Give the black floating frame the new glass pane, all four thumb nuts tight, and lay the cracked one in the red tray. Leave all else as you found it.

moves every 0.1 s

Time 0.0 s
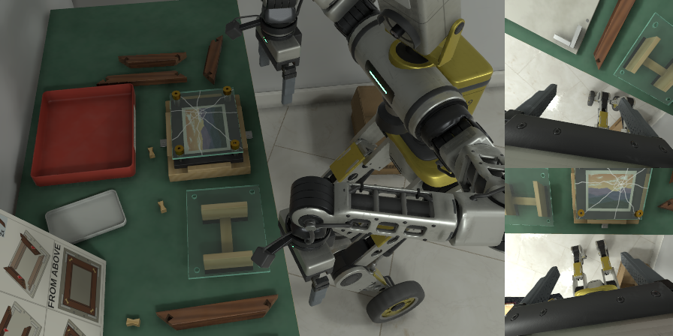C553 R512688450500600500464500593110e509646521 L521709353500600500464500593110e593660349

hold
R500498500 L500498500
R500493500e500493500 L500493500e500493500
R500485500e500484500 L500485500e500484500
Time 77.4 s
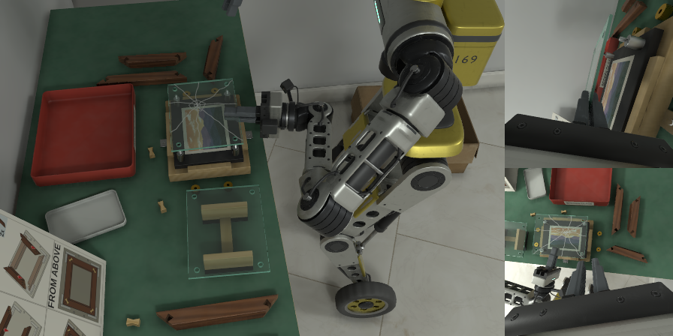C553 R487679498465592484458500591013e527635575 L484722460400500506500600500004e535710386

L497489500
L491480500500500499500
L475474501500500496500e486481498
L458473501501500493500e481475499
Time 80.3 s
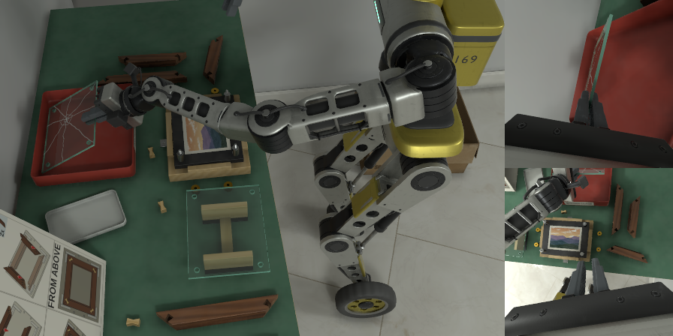C553 R487679498465592484458500591013e527635575 L401729461413549507549587507004e510689421

L499501500500500500522
L500499500
hold
hold
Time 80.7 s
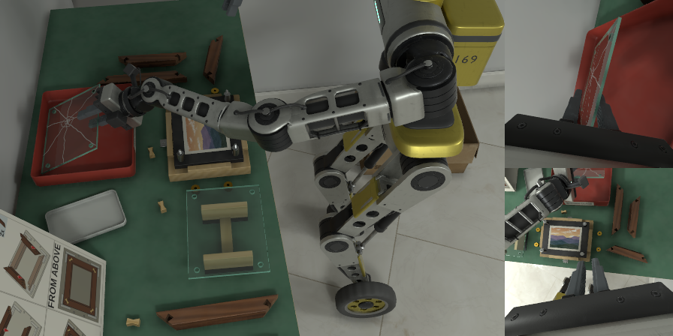C553 R487679498465592484458500591013e527635575 L401729461413549508549587507026e510689421

L501501500500500499500
L504506500501500495500
L507511500502500490500
L508511501502500489500
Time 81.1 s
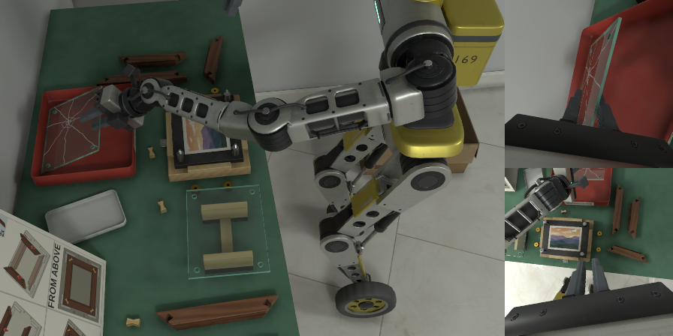C553 R487679498465592484458500591013e527635575 L403732461417555508555583508026e510689422

L509510501501500490500
L508509500501500491500
L508509500501500491500
L507508500501500491500
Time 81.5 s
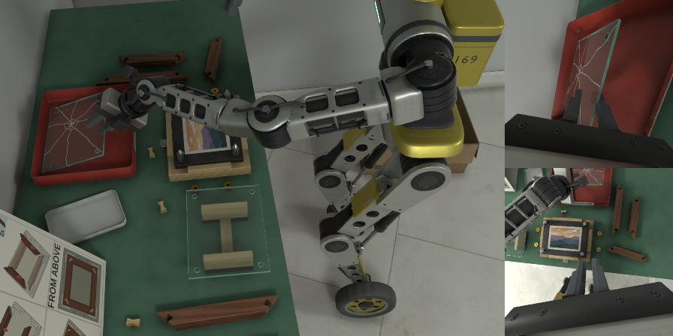C553 R487679498465592484458500591013e527635575 L406736461425566509566574510026e510688423

L507507500501500492500
L506507500501500493500
L505507500502500493500
L503506500501500494500
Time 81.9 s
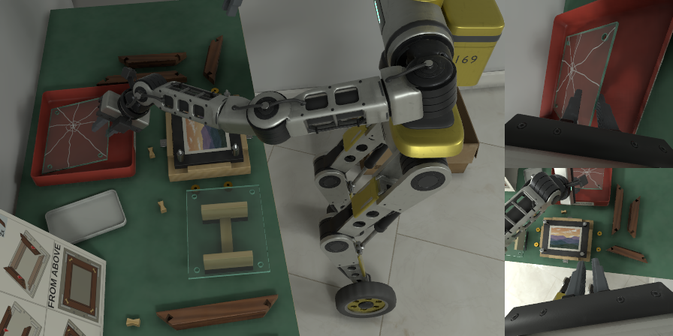C553 R487679498465592484458500591013e527635575 L408739461433574510574566511026e510687425

L503505500501500495500
L505503501
L507501500e499499488
L508500500500500499500
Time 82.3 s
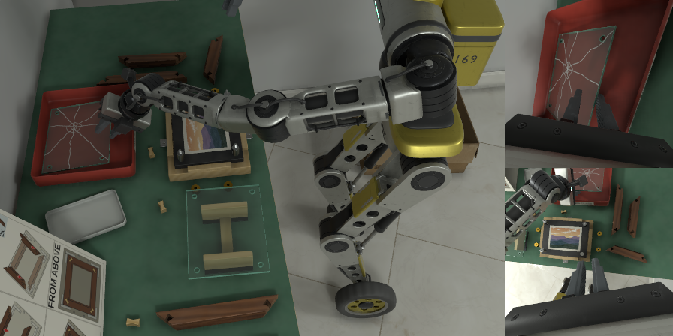C553 R487679498465592484458500591013e527635575 L410741461436576511577563511026e510687425

L508499501
hold
L502501500
hold
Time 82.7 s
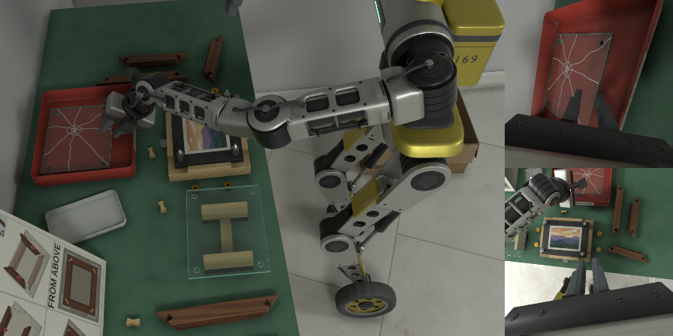C553 R487679498465592484458500591013e527635575 L413740461437577511578562511026e510687421

hold
L502497500
L505493499
L510484498
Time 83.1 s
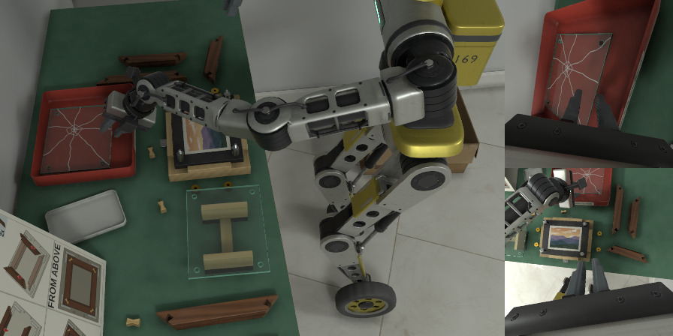C553 R487679498465592484458500591013e527635575 L414739461437577511578562511026e510687419

L515477496500501501500
L516472493500503502500
L517472488501506504500
L521469478505509508500
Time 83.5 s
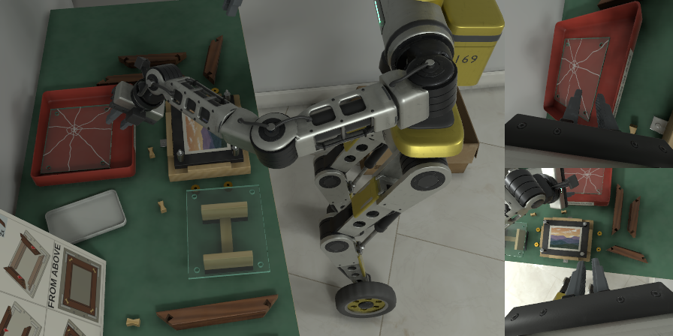C553 R487679498465592484458500591013e527635575 L419730459436575513577564509026e512684405

L528468469512510511500
L535471465526501509500
L538475466539490505493
L535481470546482498500
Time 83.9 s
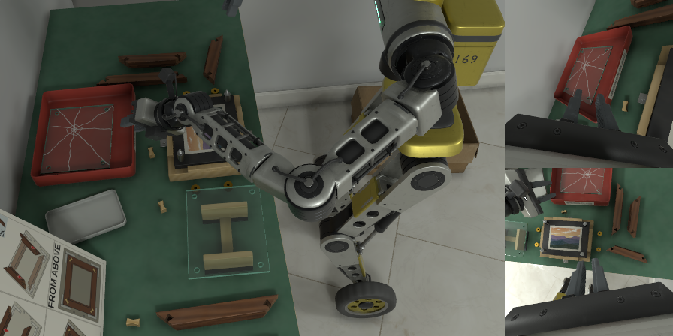C553 R487679497465592484458500591013e527635575 L434716444426557537567567531019e528688377

L529486474549479493500e546515466
L524490477549478489500
L522492477549478487500
L523493478548478485500
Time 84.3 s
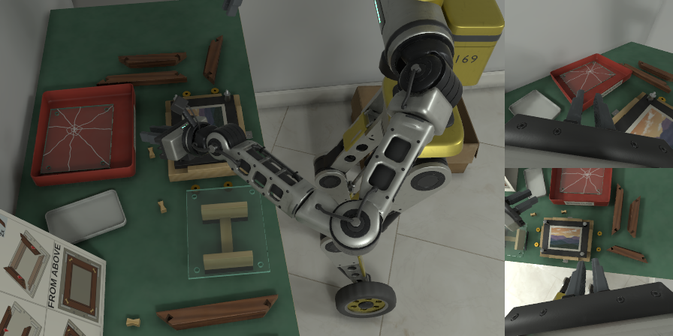C553 R487679498465592484458500591013e527635576 L444711435420540545557524579019e546695365

L524494479548478484500
L526496479547478484500
L530499479545479484500
L535503478538480488500e548520499
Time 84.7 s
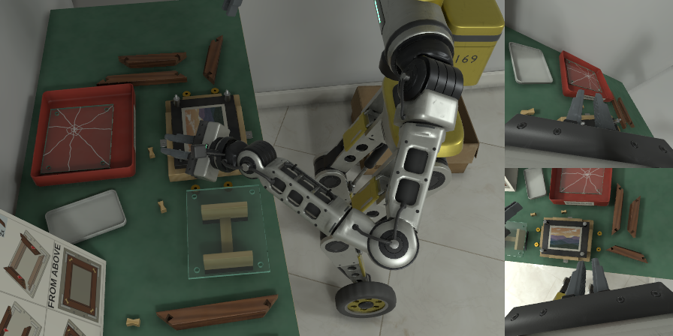C553 R487679498465592484458500591013e527635576 L457709425413529541521447582019e564703363

L540507478530481492500e553519503
L543510477517483499500e558518508
L544510475501485506500e564519516
L544510473489487510500
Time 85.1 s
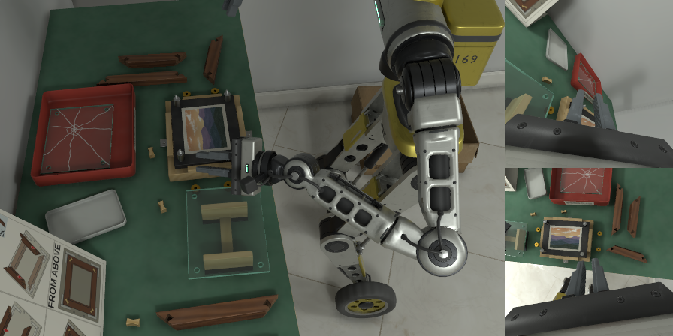C553 R487679498465592484458500591013e527635575 L472712416407523528502426567019e588710365

L543508470472490514500
L542506469457493515500
L536504472448497513500
L529504477446500510500
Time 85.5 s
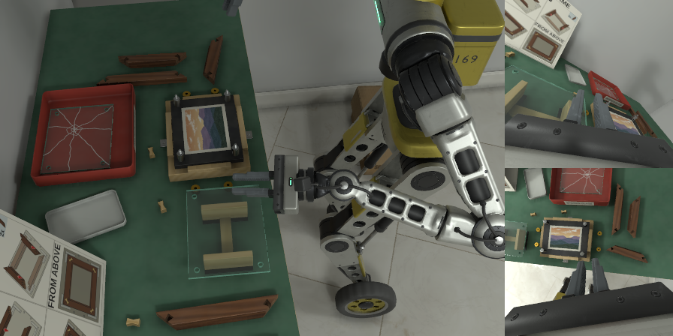C553 R487679498465592484458500591013e527635575 L492714403401510508505473596019e615711376

L523505481445502507500
L521507483445503505500
L519508485446504503500
L518510486447505501500
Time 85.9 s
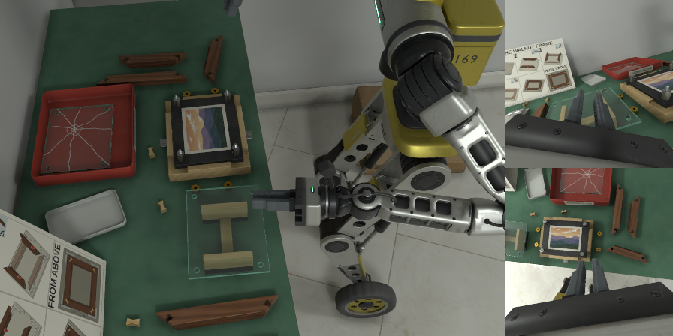C553 R487679498465592484458500591013e527635575 L501717395400507507509551585019e627706381

L517512486447506499500
L517513486448507498500
L515513488453508497500
L513512490462507497500
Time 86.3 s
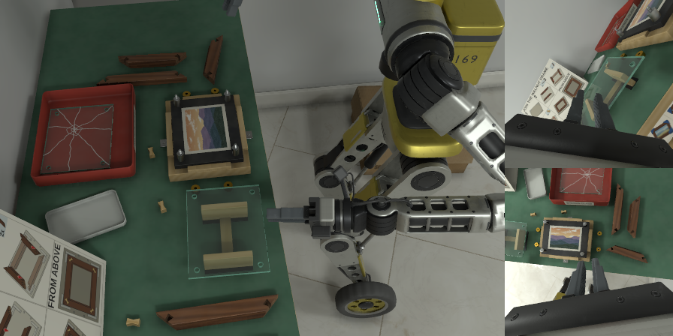C553 R487679498465592484458500591013e527635575 L509722390402515510517595526019e634700384

L508508493476505498500e506496504
L504504496489502499500e502499502
L501501499496501499500e500499499
hold
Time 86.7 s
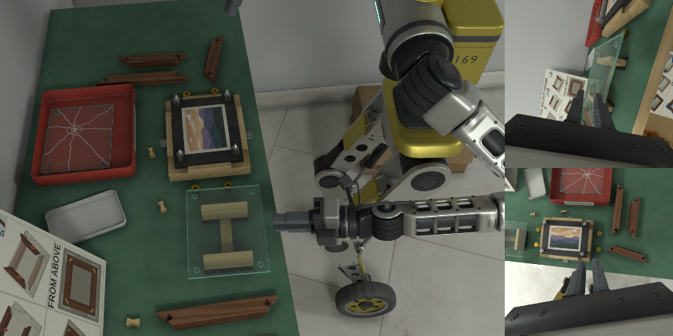C553 R487679498465592484458500591013e527636575 L511724387402519510519598502019e635699385

hold
hold
L500504500
L500509500
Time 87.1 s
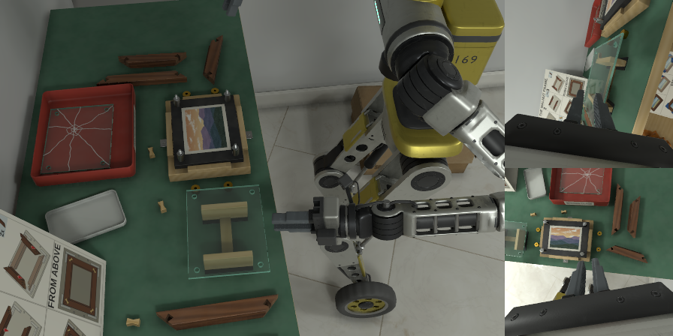C553 R487679498465592484458500591013e527635575 L511725388403520511520598502019e635700385

L500516499
L499521499
L496518500
L491512501
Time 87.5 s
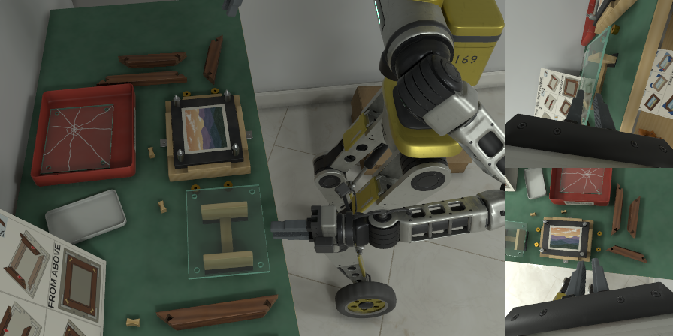C553 R487679498465592484458500591013e527636575 L510732388402519511520598502019e634709393

L484507502500499500500
L479505502
L479505502
L482504501
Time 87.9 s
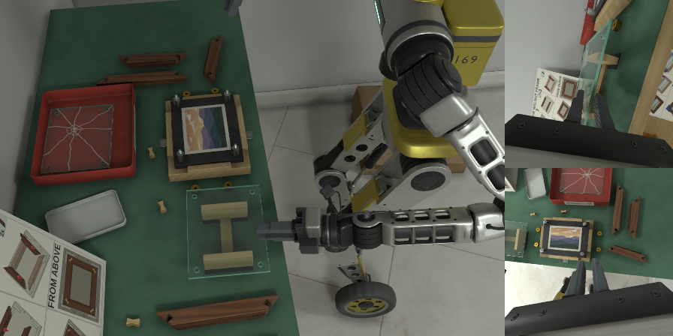C553 R487679498465592484458500591013e527635575 L502735388402519510519598502019e626708382

L489500500500500502500
L495497500499500505500
L498495500499500508500
L499495501499500510500e495545570
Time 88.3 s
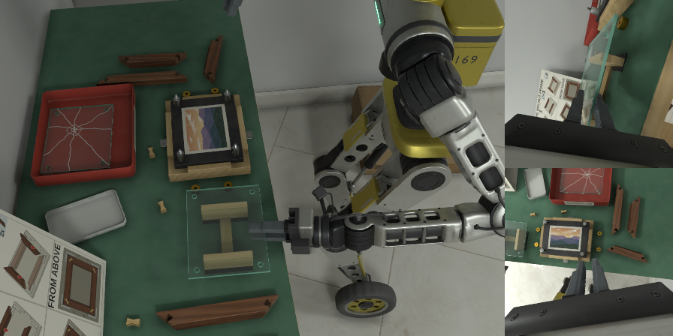C553 R487679498465592484458500591013e527635575 L499734389402514510515599501019e624718392

L500496501500500507500e493527547
L501498501500500503500e496510519
L500499500e499502504
L500499499500500501500
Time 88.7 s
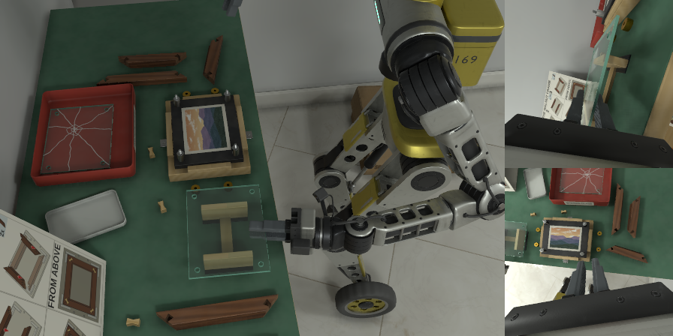C553 R487679498465592484458500591013e527635575 L499733389401506510506600501019e622725405

hold
L500500500500500500481
hold
hold
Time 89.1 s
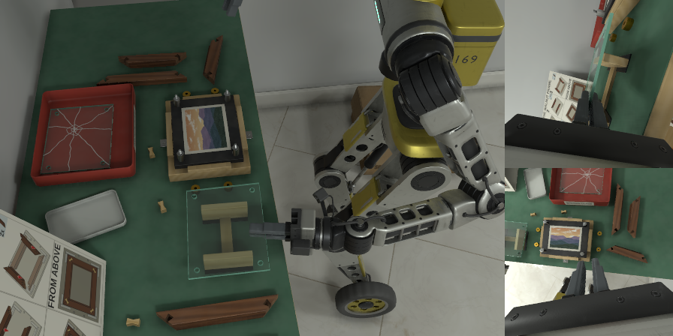C553 R487679497465592484458500591013e527635575 L499733389401506510506600501004e622726405

hold
hold
L500498500
L500495500500500501500
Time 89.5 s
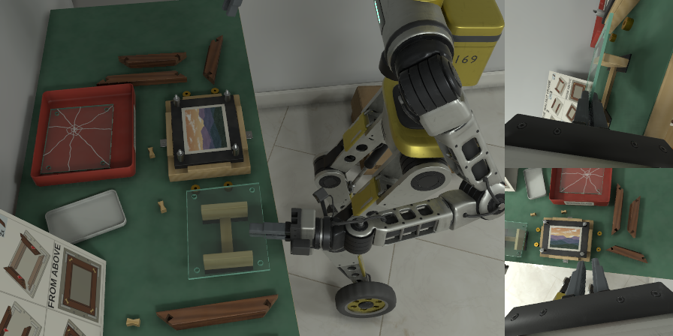C553 R487679498465592484458500591013e527635575 L499733389401506510506600501004e622725405

L500489501500500502500
L500483500500500504500
L500480500500500505500
L500480500500500505500
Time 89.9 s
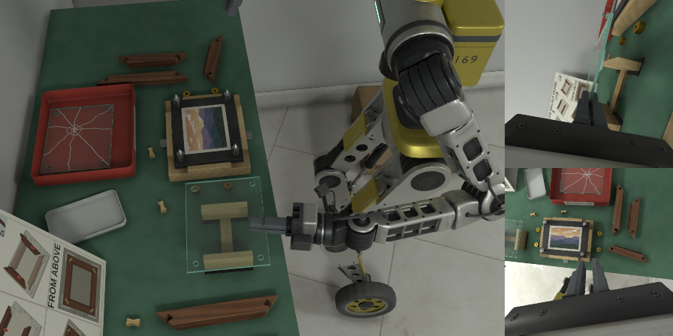C553 R487679498465592484458500591013e527635575 L499726389400502510502600501004e623724404

L500486500
L500492500499500502500
L500496500500500502500
hold
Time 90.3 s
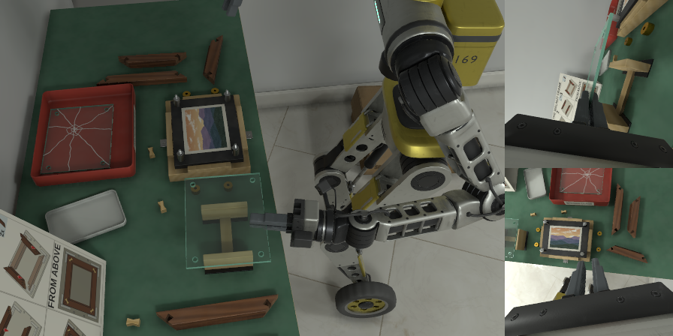C553 R487679498465592484458500591013e527635575 L499723389400500510500600501004e623724403

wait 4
L500498501
hold
hold
hold
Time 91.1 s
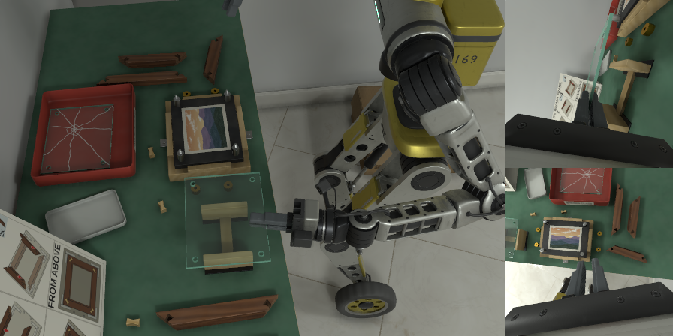C553 R487679498465592484458500591013e527635575 L499723389400500510500600501004e623724404

L499498504
L498497510
L495497519
L493496527
